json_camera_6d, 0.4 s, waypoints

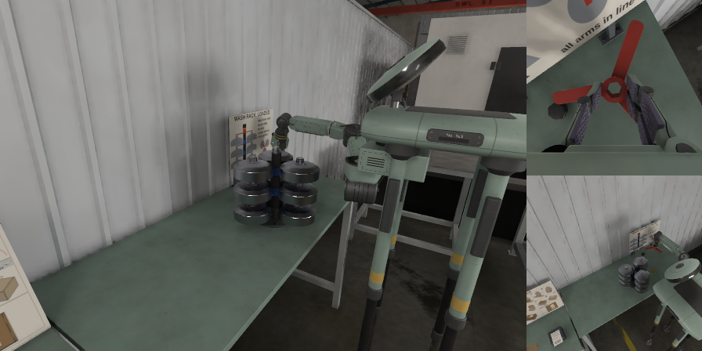R 72 -87 1648, -15 80 58, 90 -12 41, 40. Base. Camera 568, 2 -94 -33
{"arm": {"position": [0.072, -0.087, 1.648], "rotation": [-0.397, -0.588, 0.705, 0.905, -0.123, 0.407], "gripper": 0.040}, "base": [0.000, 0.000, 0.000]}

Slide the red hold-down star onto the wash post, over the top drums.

{"arm": {"position": [0.070, -0.156, 1.543], "rotation": [-0.709, -0.540, 0.453, 0.644, -0.235, 0.728], "gripper": 0.026}, "base": [0.000, 0.000, 0.000]}
